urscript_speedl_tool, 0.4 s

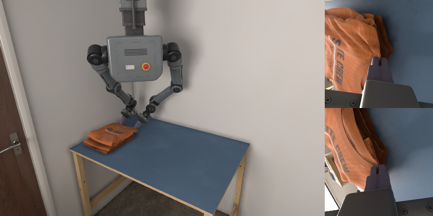R -239 837 1679, -61 64 -46, 51 77 39, 3. L -375 833 1760, -43 72 -55, 44 70 56, 3. Base. Camera 892, 0 37 93, 100 1 0

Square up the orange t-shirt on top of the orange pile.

speedl(in_tool([0.000, -0.010, -0.008, -0.02, 0.00, 0.00]), a=5) # right
rq_move(247) # right
speedl(in_tool([0.000, -0.009, -0.009, -0.02, 0.00, 0.00]), a=5) # left
rq_move(240) # left
set_base([0.000, 0.000, 0.000])
